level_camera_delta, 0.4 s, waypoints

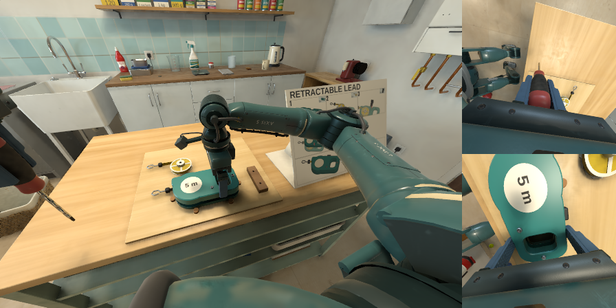R -36 343 314, 0 100 -1, -28 1 96, 99. L -327 161 166, -1 100 0, -28 0 96, 29. Base. Camera 395, 0 62 78, 100 0 0

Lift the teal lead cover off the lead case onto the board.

R495472538500500500490 L500500500500500500472 B500500500
